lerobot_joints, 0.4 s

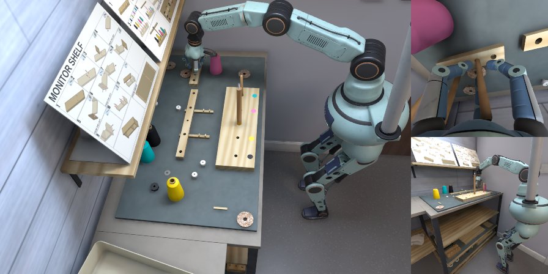R joints 16 56 45 2 65 -56, 669 -193 939, 10 -3 -99, 77 64 6, 30, tips 0 -23 147, 20 12 146, -20 11 146. Torso joints 283. Base. Camera 463 1076 2053, 9 -61 -79, -100 -6 -8
{"j1.pos": 15.7, "j2.pos": 56.2, "j3.pos": 45.3, "j4.pos": 1.9, "j5.pos": 65.1, "j6.pos": -56.1, "grip.pos": 21, "thumb_x.pos": 0.0, "thumb_y.pos": -22.7, "thumb_z.pos": 146.8, "index_x.pos": 20.2, "index_y.pos": 11.6, "index_z.pos": 146.3, "middle_x.pos": -19.8, "middle_y.pos": 11.1, "middle_z.pos": 146.5, "t1.pos": 282.9, "forward.pos": 0.0, "left.pos": 0.0, "turn_left.pos": 0.0}

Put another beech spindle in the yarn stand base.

{"j1.pos": 15.7, "j2.pos": 56.1, "j3.pos": 45.4, "j4.pos": 1.9, "j5.pos": 65.1, "j6.pos": -56.0, "grip.pos": 13, "thumb_x.pos": 0.0, "thumb_y.pos": -15.6, "thumb_z.pos": 146.8, "index_x.pos": 15.1, "index_y.pos": 9.0, "index_z.pos": 146.4, "middle_x.pos": -14.5, "middle_y.pos": 8.4, "middle_z.pos": 146.5, "t1.pos": 283.0, "forward.pos": 0.0, "left.pos": 0.0, "turn_left.pos": 0.0}
